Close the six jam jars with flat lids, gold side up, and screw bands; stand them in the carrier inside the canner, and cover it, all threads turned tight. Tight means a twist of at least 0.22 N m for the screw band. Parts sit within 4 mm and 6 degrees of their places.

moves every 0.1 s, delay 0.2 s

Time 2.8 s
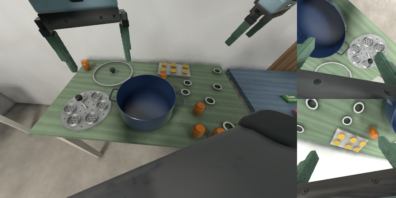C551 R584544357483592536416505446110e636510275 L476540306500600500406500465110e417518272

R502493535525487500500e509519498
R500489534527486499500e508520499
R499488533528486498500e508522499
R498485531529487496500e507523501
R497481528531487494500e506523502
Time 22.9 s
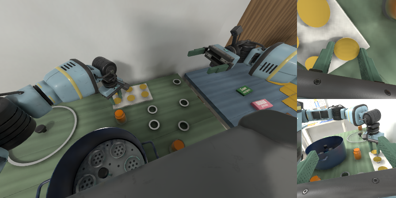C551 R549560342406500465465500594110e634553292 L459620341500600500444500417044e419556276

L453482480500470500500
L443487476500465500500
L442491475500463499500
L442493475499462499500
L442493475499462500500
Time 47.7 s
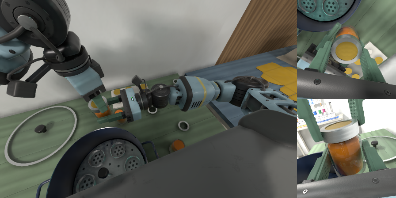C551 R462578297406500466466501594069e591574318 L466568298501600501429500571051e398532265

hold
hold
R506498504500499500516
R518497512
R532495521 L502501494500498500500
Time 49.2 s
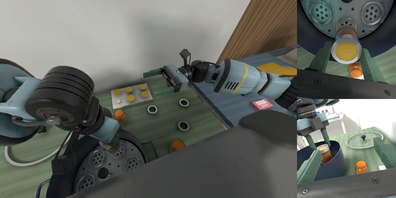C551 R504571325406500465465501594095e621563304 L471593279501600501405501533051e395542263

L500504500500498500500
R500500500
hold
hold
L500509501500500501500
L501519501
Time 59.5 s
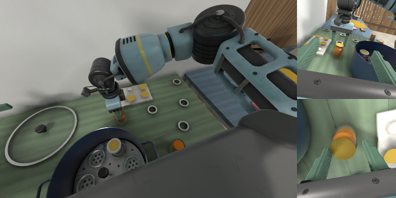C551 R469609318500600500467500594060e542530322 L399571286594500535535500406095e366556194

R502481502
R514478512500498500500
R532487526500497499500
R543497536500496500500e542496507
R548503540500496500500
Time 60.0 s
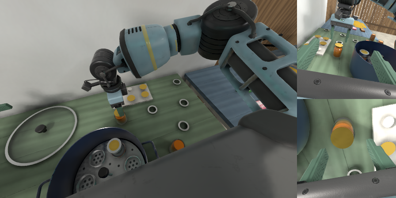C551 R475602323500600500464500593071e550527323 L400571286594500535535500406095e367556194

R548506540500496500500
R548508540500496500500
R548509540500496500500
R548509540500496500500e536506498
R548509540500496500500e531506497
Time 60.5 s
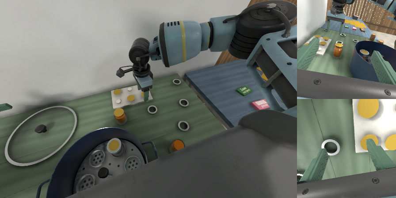C551 R501605345500600500457500590071e573530325 L399571286594500535535500406095e366556194

R547509540501496500500e527508497
R547510540501496499500e525510496
R547510540500496499500e519511497
R548511539500496500500e517511497
R548512539500496500500e513511497
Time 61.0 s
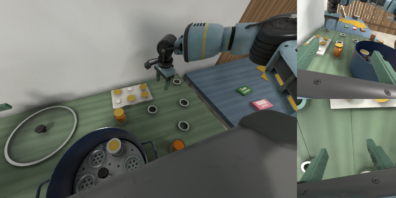C551 R527610366500600500450500587071e588534323 L400571286594500535535500406095e366556194

R544514536500497500500
R537514532501497500500
R528516524501497500500
R516514514
R506511506
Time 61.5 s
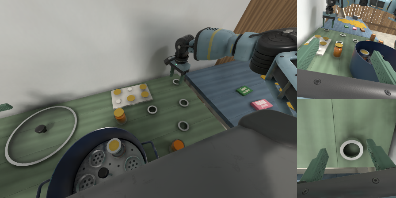C551 R549618384500600500445500584071e591542323 L399571286594500535535500406095e366556194

R501505502
hold
hold
R500508501
R499515502
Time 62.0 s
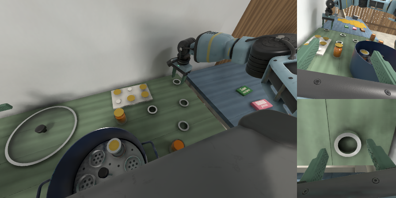C551 R551620386500600500445500583071e591544323 L399571286594500535535500406095e366556194

R499515502
R500510501500499500500
R500506500
hold
hold
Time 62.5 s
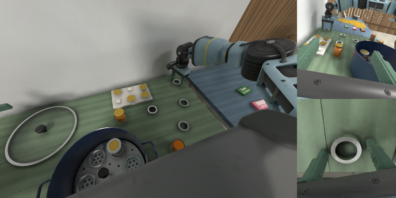C551 R551627387500600500444500583071e588547324 L399571286594500535535500406095e366556194

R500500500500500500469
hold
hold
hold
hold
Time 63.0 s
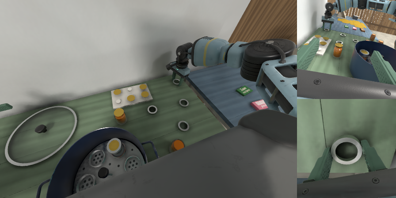C551 R550627387500600500444500583052e588547324 L399571286594500535535500406095e366556194

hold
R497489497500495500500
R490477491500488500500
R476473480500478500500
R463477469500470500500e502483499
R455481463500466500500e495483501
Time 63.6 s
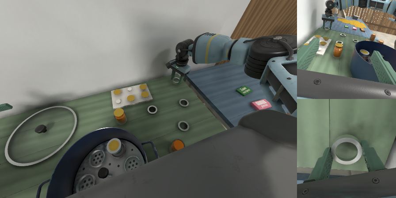C551 R545619382500600500430500571052e591543323 L399571286594500535535500406095e366556194

R453483461500466500500
R453485461499466500500
R453485461499466500500
R453487460500466500500
R453486461500466500500e473490504
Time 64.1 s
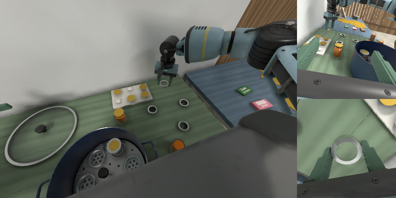C551 R521610361500600500401500515052e585536324 L399571286594500535535500406095e366556194

R453486461500466500500e470489503
R453487461499466500500e467490502
R453487461499466501500
R453488461500466501500
R452488461500466500500
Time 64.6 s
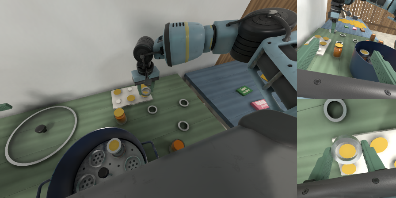C551 R495603340500600500412500453052e569531326 L399571286594500535535500406095e366556194

R453490461500467500500
R458494465500470500500
R465498470500474500500e464500493
R476504480499481501500e476503495
R487508490499488501500e486504497
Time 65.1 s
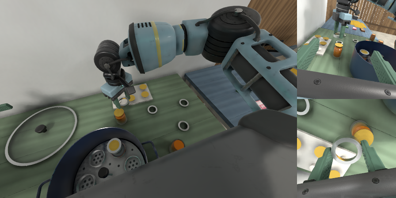C551 R472599321501600501453501412052e547530323 L400571286594500535535500406095e366556194

R495507497e494503499
R499503499500499500500e498502500
hold
hold
R504507497504500504500
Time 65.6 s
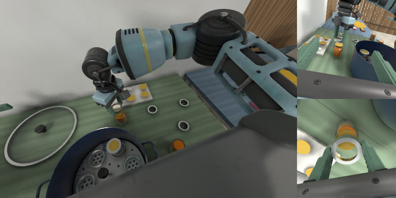C551 R468600318500600500463500407052e544531322 L400571286594500535535500406095e366556194

R507515495508500508500
R506514495508500509500
R503510497506500507500
R499506501504500504500
R497504503
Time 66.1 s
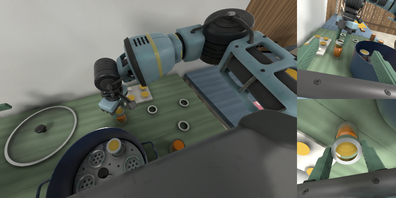C551 R470606316489599511463506407052e549532324 L399571286594500535535500406095e366556194

R496501504
R496501504499500499500
R497502503498500498500
R499503502497500496500
R500503500495500494500
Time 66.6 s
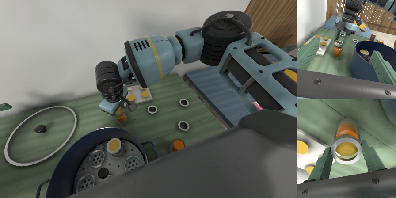C551 R468607318489599510463506407052e548533324 L400571286594500535535500406095e366556194

R500503499493500493500
R501504499494500494500
R501503500496500496500
R500501500
hold
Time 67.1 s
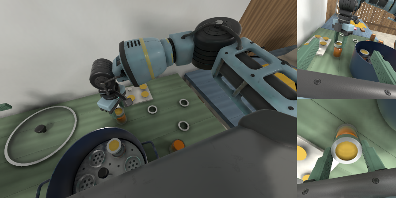C551 R469609317500600501463500407051e544536323 L400571286594500535535500406095e366556194

hold
hold
R500501500499523500500
R500501500499546499500e499496499
R501502500500555499500
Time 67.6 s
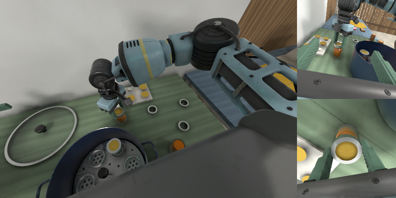C551 R469609317500600500451500413051e544536323 L400571286594500535535500406095e366556194

R501502500500555500500
R500503499500555500500e500495499
R500503499500555500500
R500504499500555500500
R500504500500556500500
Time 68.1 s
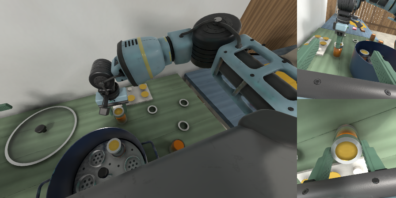C551 R469610317500600500400500496051e542533322 L399571286594500535535500406095e366556194

R500504500500556500500e496494498
R500505500500555500500e496494498
R500505499500555499500e498494498
R500505499500556499500e497495498
R500505499500556499500e496496498
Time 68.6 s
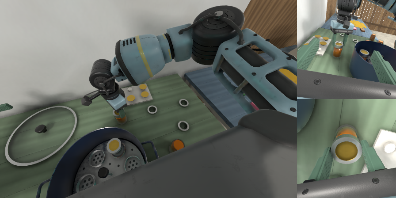C551 R469610318500600500446500584051e541530322 L399571286594500535535500406095e366556194

R500505499499555500500e496495498
R500505499499555500500
R500505499500555499500
R500505499500556499500
R500505499500556500500
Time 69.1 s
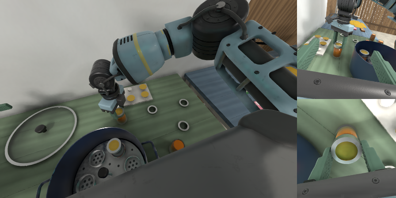C551 R469610318500600500545499590051e540526320 L399571286594500535535500406095e366556194

R500505499500555500500e494490495
R500505499499555499500
R500505499499555499500
R500505499500555499500
R500505499500556499500
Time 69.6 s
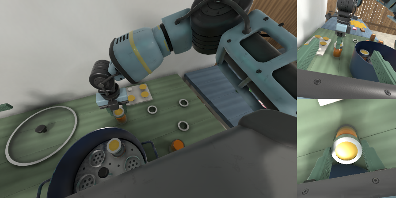C551 R469610318500600500600500507051e537521318 L399572286594500535535500406095e366556194

R501505499500556499500
R501505499500555499500
R500505499499551499500e490490491
R500505499499533499500
hold
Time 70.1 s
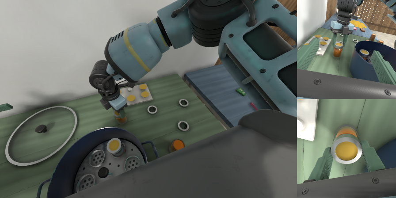C551 R468610318500600500559501419051e534514314 L399571286594500535535500406095e366556194

hold
R501505500
R501504500
R501499500500496500500
R500492499500491500500
R500484499499478500500
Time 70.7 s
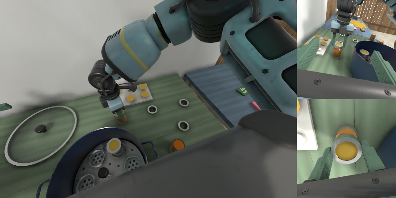C551 R469610317500600500550500414051e534513313 L399571286594500535535500406095e366556194

R500480499500465500500
R501479497500457500500
R502478494500454501500 L502500500
R502478493500453501500 L512502501
R502479492500452500500 L525504502
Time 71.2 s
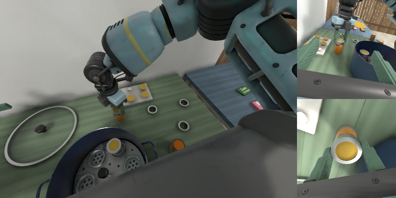C551 R469601316500600500589500454051e539512315 L400571286594500535535500406095e366556194

R503479491500452500500 L539506504
R503480491500452500500e510497502 L549507505
R503480491500453501500e508496501 L555508506
R502480491499453500500 L557508506
R503480491499453500500 L557507507
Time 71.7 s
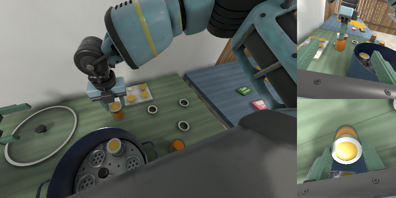C551 R471590312500600501592500540051e544511316 L418574288594500535535500406095e367558194

R503480491500452500500 L557507507
R503480490500452501500 L557506509e503513524
R503480490500453500500 L557505511
R503480490500453500500e504498500 L556503515
R503480490500453500500e503498500 L553502517
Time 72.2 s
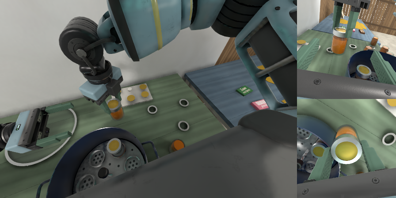C551 R472579306500600500526500596051e548512318 L449577293594500535535500406095e368565206

R503481491500454500500e504500501 L547500516
R502483492500458500500e502501501 L539500514
R502487493499468500500e501500500 L527501511
R501490495499478500500 L517500507
R500495498500489500500 L508500503
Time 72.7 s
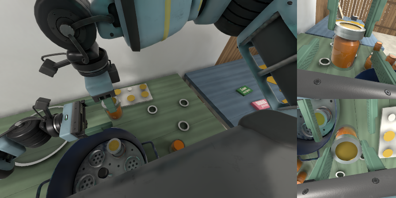C551 R474569301500600501447499585051e549511318 L475578301594500535535500406095e374571224

hold
R500500500
hold
L500500500500500500482
L501500499
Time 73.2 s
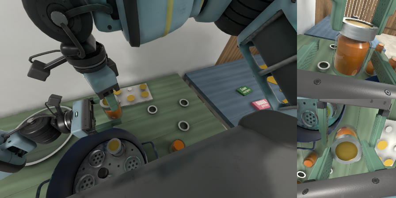C551 R474568301500600500436500577051e549511318 L478578302594500535535500406095e374571226

L501500498
hold
hold
L500500500500500500464
hold
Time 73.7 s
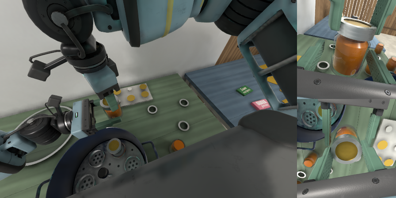C551 R474568301500600500436500577051e549511318 L478578301594500535535500406077e374571226

hold
L499500501
R501499498499503500500
R501499498499522500500
R501500498499543500500
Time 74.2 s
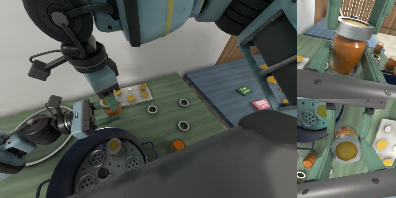C551 R474568301500600501437499578051e549511318 L478578301594500534534500406053e374571226

R500500498499553499500
R500500498499555499500e499484492
R500500498499555500500
R501500498499555500500
R501500498499555500500e499484490
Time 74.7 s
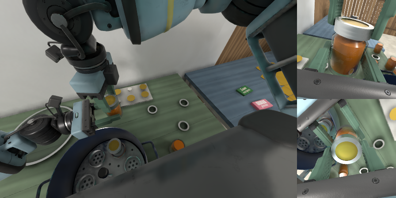C551 R474568301500600501523499597051e549505314 L478578301594500534534500406053e374571226

R500500498499555500500
R500500498499556500500
R500500498499556500500e497483487
R501500498499555500500
R501500498499555500500
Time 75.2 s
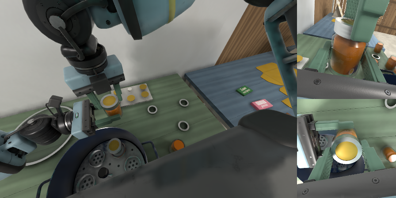C551 R474568301500600501595500531051e549496309 L478578301594500534534500406053e374571226

R500500498500555499500
R500500499500555499500e493481480
R501500498500556499500
R501500498500552500500
R501500500500534500500
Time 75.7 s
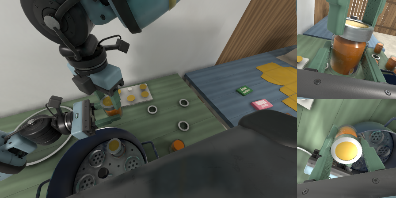C551 R474568301500600501577501436052e546486299 L478578301594500533533500406053e375571226

R501500500499514499500
R501500500
hold
L499500502500497500526
hold
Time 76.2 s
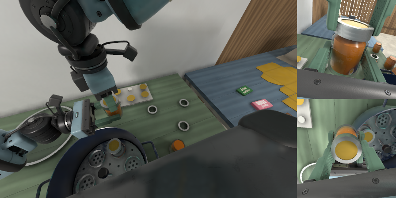C551 R474568301499600501556501417051e545484296 L478578301595500532532500405052e375571226

L499500501
hold
L498500500500499500517
L488499498
L479498496
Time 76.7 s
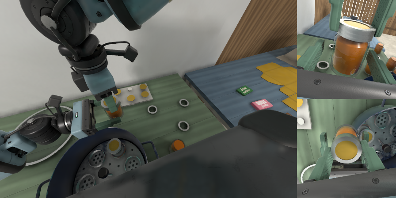C551 R474568301500600500554500416051e545484296 L478578301594500535535500406093e374571226

Re503507509 L484498496
Re506515519
Re507521523
Re507523523
Re506525522
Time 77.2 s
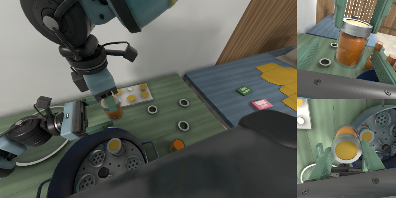C551 R474568301500600500554500416051e547490303 L472577300594500535535500406096e372570221

Re504525520
Re503526519 L499500500
R495497495500494500500e497521513 L485499498
R489495486500486500500 L463497493
R479492474500476500500 L448496489
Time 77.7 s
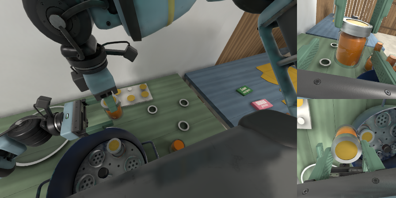C551 R473568300500600500557500418051e548503313 L469577300594500535535500406096e372570219

R471489464500466500500e467506492 L443495488e490483466
R467490460500460500500e461509489 L442495489e493483470
R466494459500458501500 L443495490e494483472
R470509462500458501500 L443495489
R476529470500457500500 L443495489
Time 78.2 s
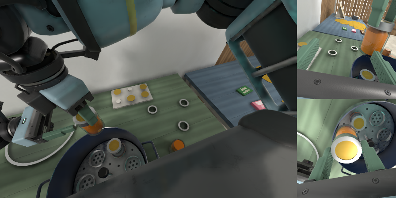C551 R458564282500600500594500467051e531506308 L440575294594500535535500406096e367561202

R485544482500457500500 L443495489
R494552493500458501500 L444495490
R500550499499462501500 L449495491
R501543501499467500500 L457496492
R501532500500475500500 L467497494
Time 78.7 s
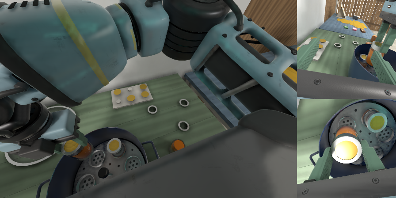C551 R451586273500600500590500543051e520522308 L410572288594500535535500406096e367557194

R500522500501483500500 L477498496
R500511500500490500500 L488499498
R501504500 L496500499
hold
R500499500
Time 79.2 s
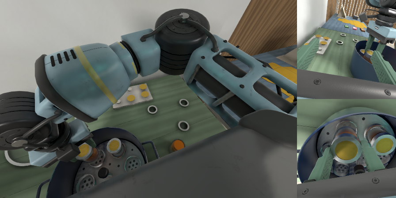C551 R451597273500600500574500567051e518529309 L398571286594500535535500406096e367556194

hold
R500505499
R501515498501500500500
R501522498
R500522499
R500517500
